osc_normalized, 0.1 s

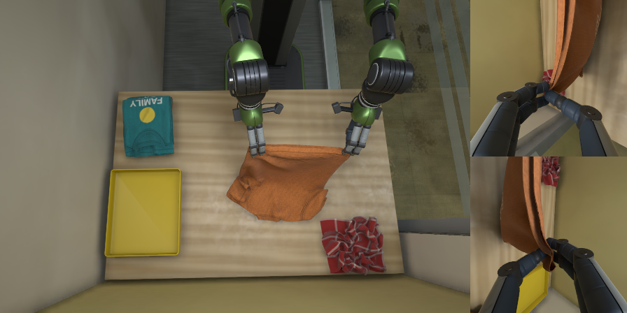R 658 -134 286, 73 16 -66, 65 14 75, 0, tips 0 -6 145, 12 4 148, -12 5 148. L 658 126 287, 74 -15 -66, -65 13 -75, 0, tips 0 3 141, 12 -7 145, -12 -5 144. Base. Camera 859 -205 1093, -22 1 -97, 1 100 1

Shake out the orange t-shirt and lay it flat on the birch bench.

[-0.051, 0.000, -0.046, 0.000, 0.000, 0.000, 1.00, 0.000, 0.000, 0.000, 0.000, 0.000, 0.000, 0.000, 0.000, 0.000, -0.052, 0.005, -0.044, 0.000, 0.000, 0.000, 1.00, 0.000, 0.000, 0.000, 0.000, 0.000, 0.000, 0.000, 0.000, 0.000, 0.000, 0.000, 0.000]
